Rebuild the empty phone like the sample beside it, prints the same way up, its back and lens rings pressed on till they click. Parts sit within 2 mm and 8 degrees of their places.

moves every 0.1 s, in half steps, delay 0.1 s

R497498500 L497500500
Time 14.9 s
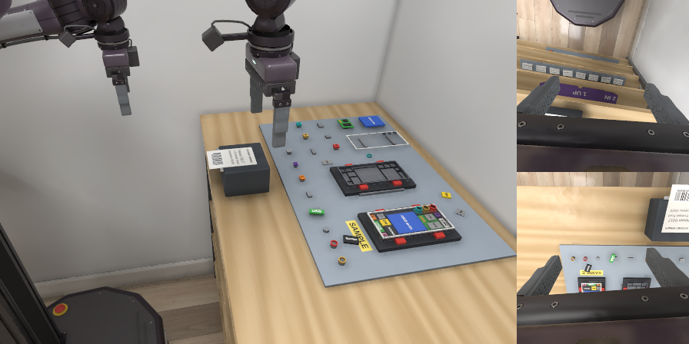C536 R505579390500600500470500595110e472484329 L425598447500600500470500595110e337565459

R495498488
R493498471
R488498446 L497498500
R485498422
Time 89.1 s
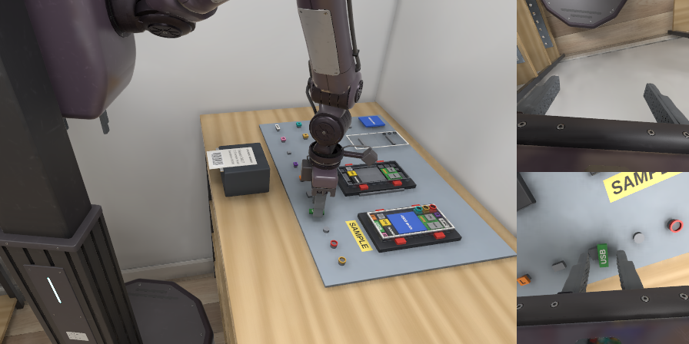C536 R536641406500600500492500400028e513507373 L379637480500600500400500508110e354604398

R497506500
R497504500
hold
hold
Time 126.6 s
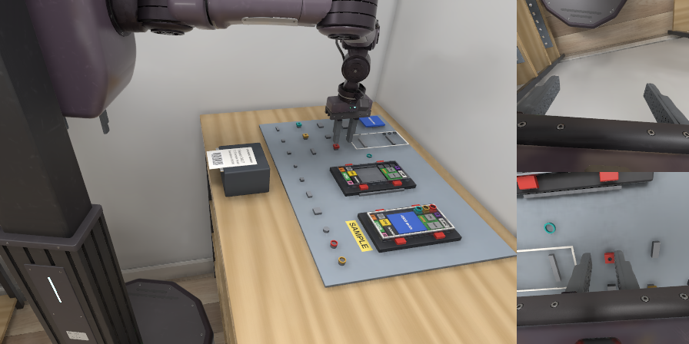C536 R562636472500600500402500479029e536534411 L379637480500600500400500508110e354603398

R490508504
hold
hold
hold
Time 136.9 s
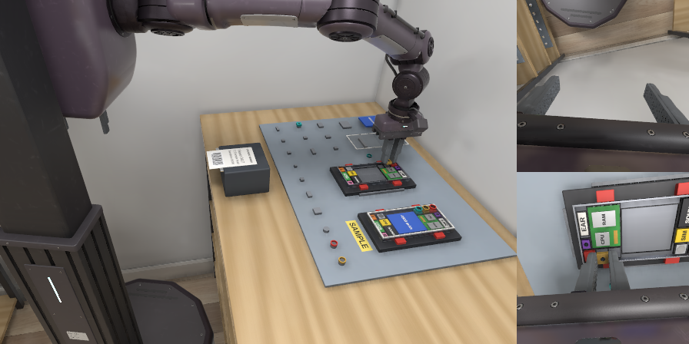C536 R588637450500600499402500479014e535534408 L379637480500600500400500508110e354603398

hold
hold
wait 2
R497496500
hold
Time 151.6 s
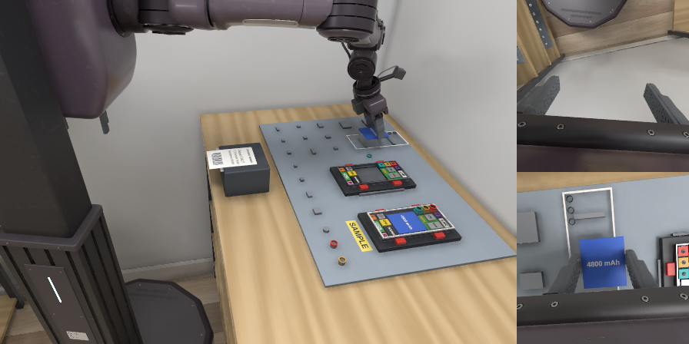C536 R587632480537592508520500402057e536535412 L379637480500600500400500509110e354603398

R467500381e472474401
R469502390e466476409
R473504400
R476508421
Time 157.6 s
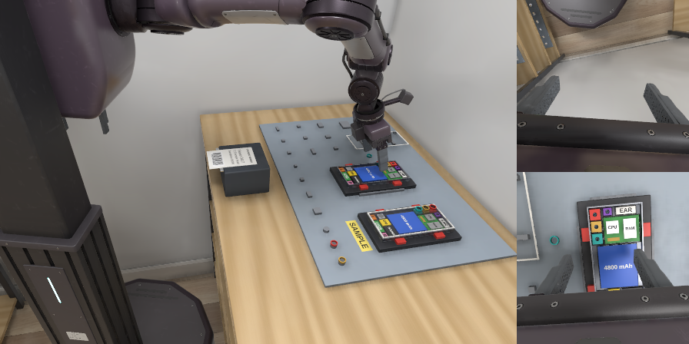C536 R579633448530595506520500402086e529527388 L379637480500600500400500508110e354603398

R532496606493500525500
R529500596496500522500
R524504579496500520500
R520506563497500514500
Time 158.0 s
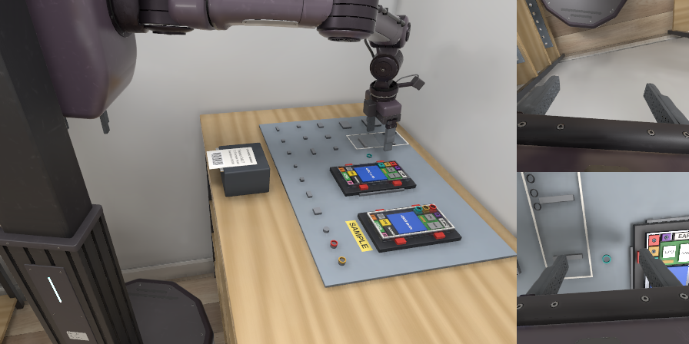C536 R586633471512599503521500402092e536536414 L380637480500600500400500508110e354603398

R516510553497500511500
R512512540498502510500
R509512524e471526595
R505506512500500500500e478518559
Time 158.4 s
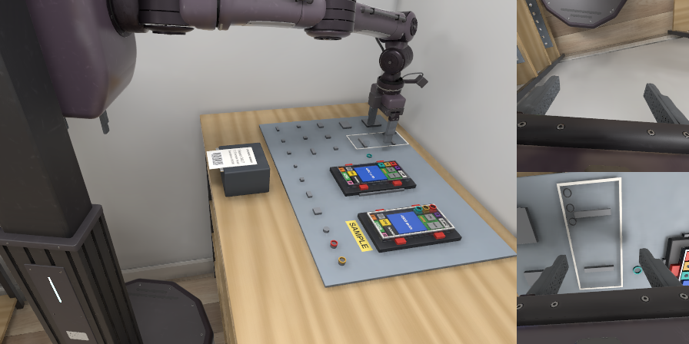C536 R590635483501600500521500402092e533544441 L379637480500600500400500508110e354603398

R501498501e489510529
R499496496e497506511
Re500502506
hold
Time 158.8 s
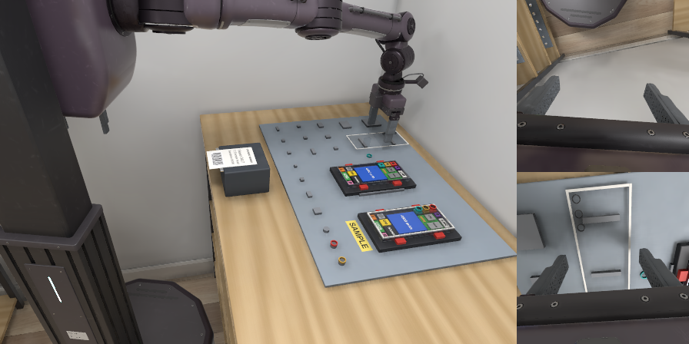C536 R591636486500600500521500402092e530546448 L379637480500600500400500509110e353603398

hold
R494512497
R493526495500500500500
R496524496e488518519
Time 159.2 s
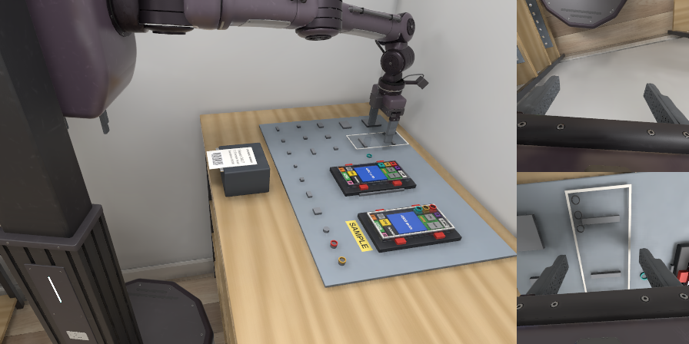C536 R591638486500600500521500402092e530546448 L379637480500600500400500509110e354603398

R497514497e492510512
R497508497e495506507
R494506497
R494502497
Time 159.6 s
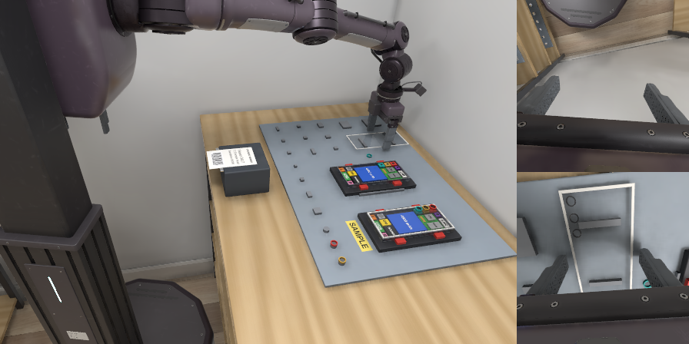C536 R591642486500600500520500402092e529549450 L379637480500600500400500508110e354603398

hold
hold
R494496497500500500483
hold
hold
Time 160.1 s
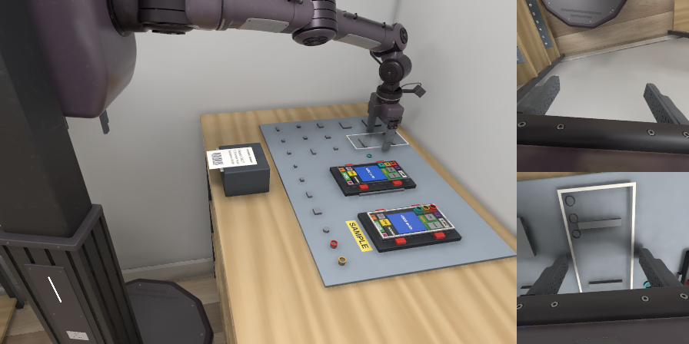C536 R591643486500600500521500402092e528549451 L379637480500600500400500509110e354603398

hold
hold
hold
hold
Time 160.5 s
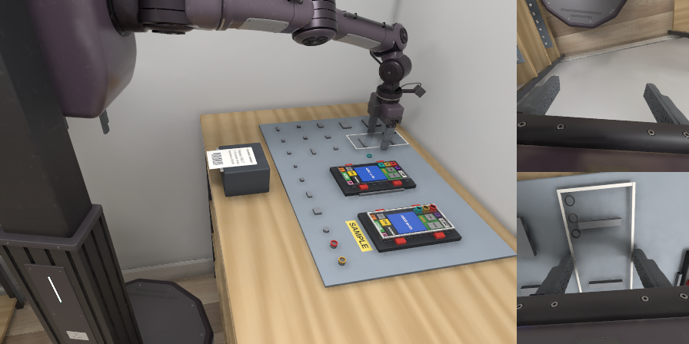C536 R591643486500600500521500402078e528549451 L379637480500600500400500509110e354603398

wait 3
R493496495
hold
hold
R494496497
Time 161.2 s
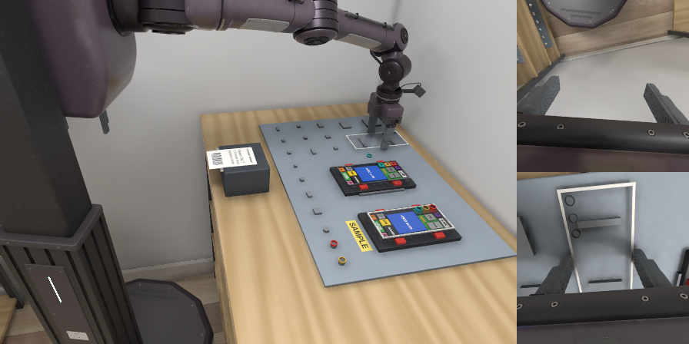C536 R591643485500600500521500402078e529548450 L379637480500600500400500508110e354603398

hold
R494494497
R496488496
R495480491
R488474475
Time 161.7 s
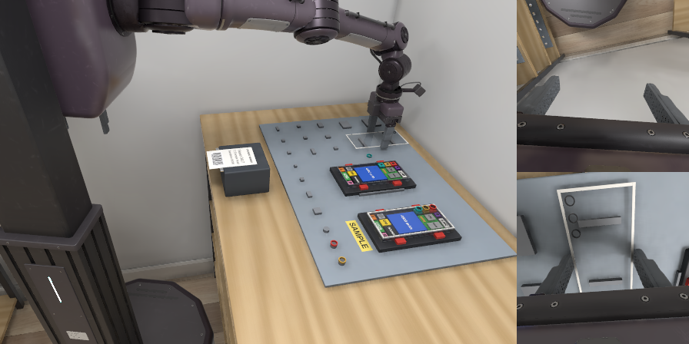C536 R591642485500600500521500402078e529548449 L379637480500600500400500508110e354603398

R482470457
R475470431
R468474412
R465480399
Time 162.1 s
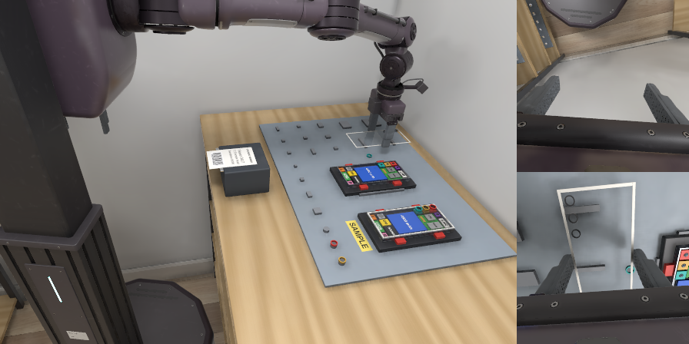C536 R589637479500600500520500402078e535540430 L379637480500600500400500508110e354603398

R460486395
R462494397
R464498405e481482411
R471502424
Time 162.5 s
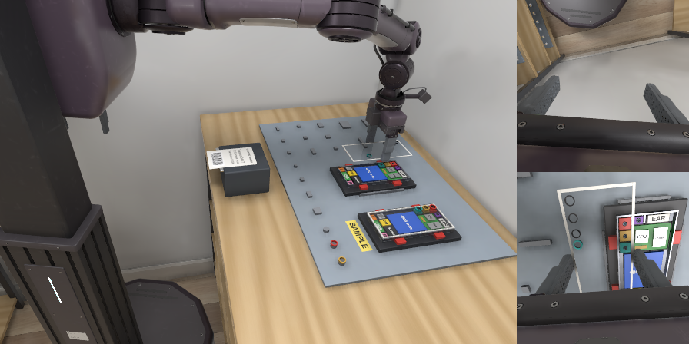C536 R581634454501600500520500402078e535533404 L379637480500600500400500508110e354603398

R478506444
R487510463
R492512480
R495514491
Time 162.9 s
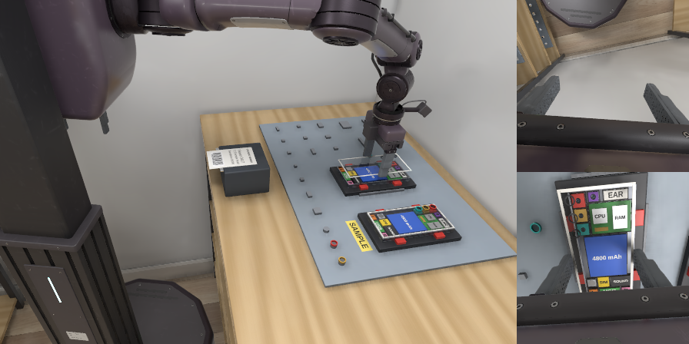C536 R576635441500600500521500402078e531531393 L379637480500600500400500508110e354604398

R496514496
hold
R499500499
hold
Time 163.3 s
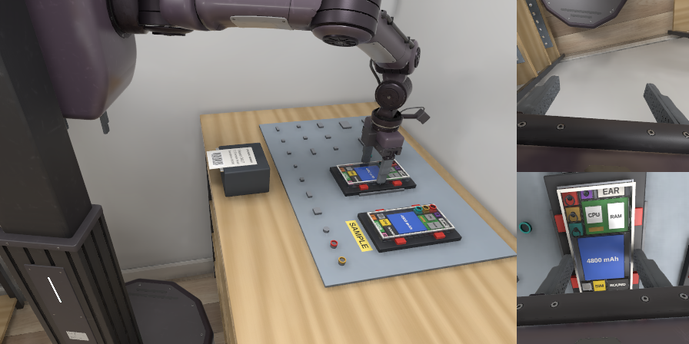C536 R576638440500600500521500402078e531531393 L379637480500600500400500508110e354604398

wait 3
R500498500
R501498501
R500498500500500500497
R500498500
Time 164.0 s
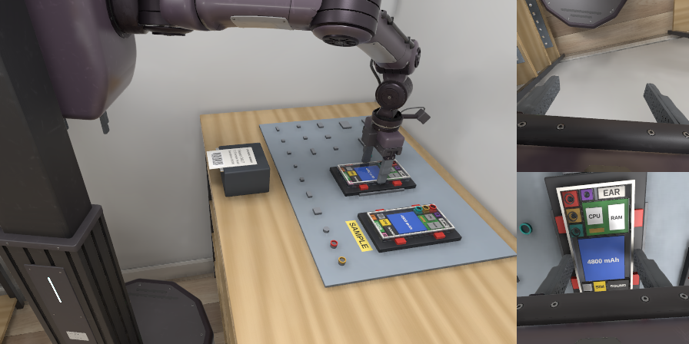C536 R576638440500600500521500402078e532531394 L379637480500600500400500508110e354604398

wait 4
R500498500501500499505
hold
hold
hold
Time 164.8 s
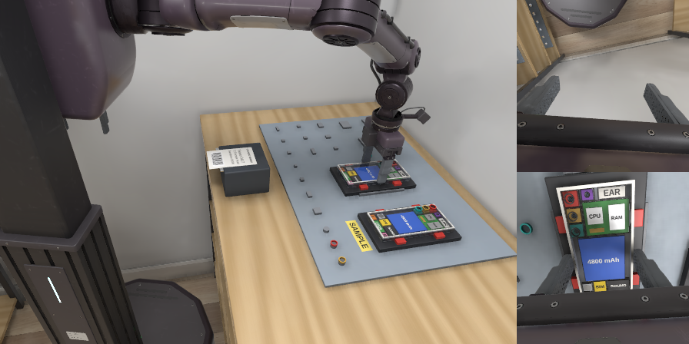C536 R576638440500600500521500402077e532531394 L379637480500600500400500509110e354604398

hold
hold
hold
hold
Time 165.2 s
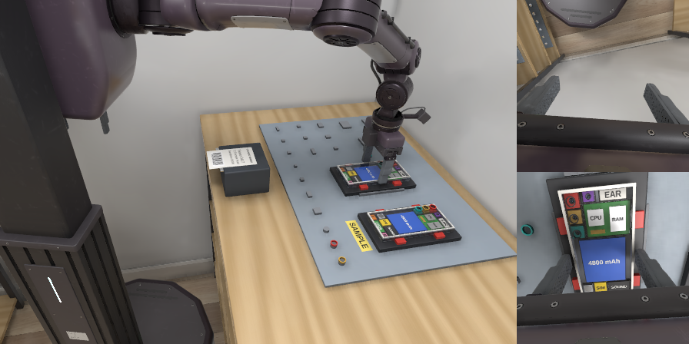C536 R576638440500600500521500402082e532531394 L379637480500600500400500508110e354604398

hold
R497494497
R497490497500500500462
hold
hold
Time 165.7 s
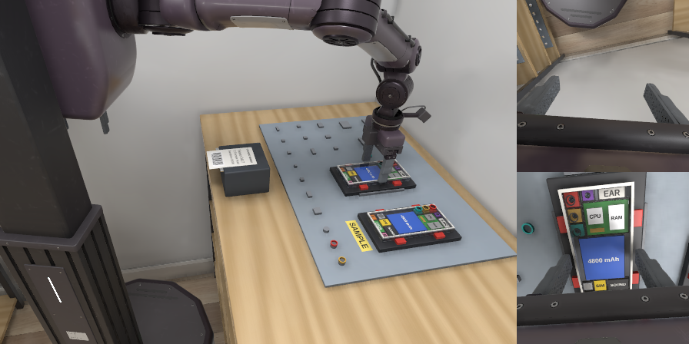C536 R576637440500600500521500402082e531531393 L379637480500600500400500508110e354604398

hold
hold
hold
hold
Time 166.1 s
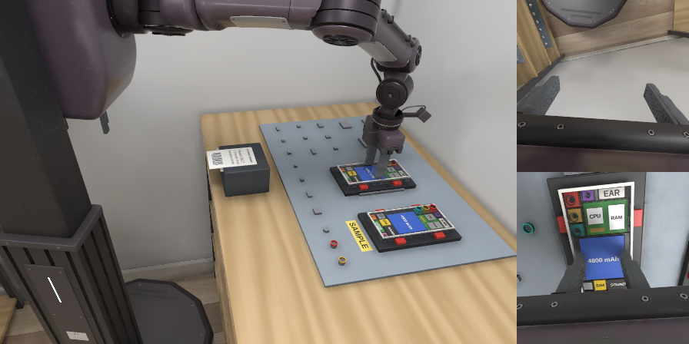C536 R576637440500600500521500402044e531531393 L379637480500600500400500508110e354604398

R497500500
R497504500
R499504499
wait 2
R499506499
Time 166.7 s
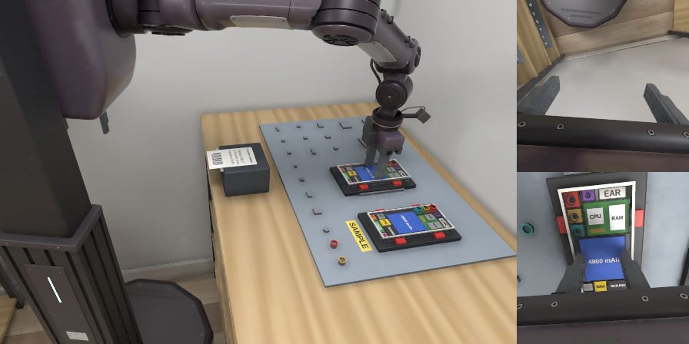C536 R576638440500600500521500402044e532531394 L379637480500600500400500508110e354604398

R497512497
R497518497
R497524497
R497530497
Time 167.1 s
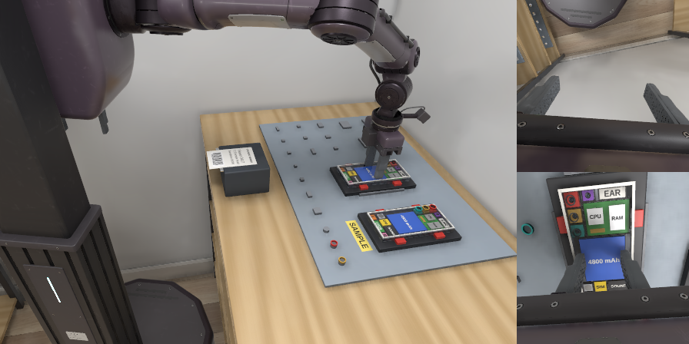C536 R576638440501600501520500402044e532531394 L379637480500600500400500508110e354604398

R497534497
R497534497
R497530497
R497518497
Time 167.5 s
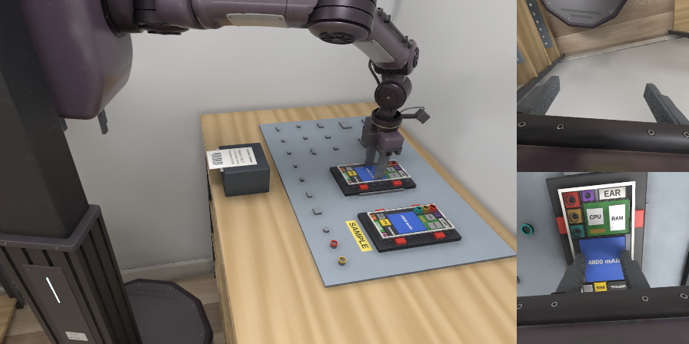C536 R576638440501600501520500402044e532531395 L379637480500600500400500509110e354604398

R497504497
R497500497
hold
hold
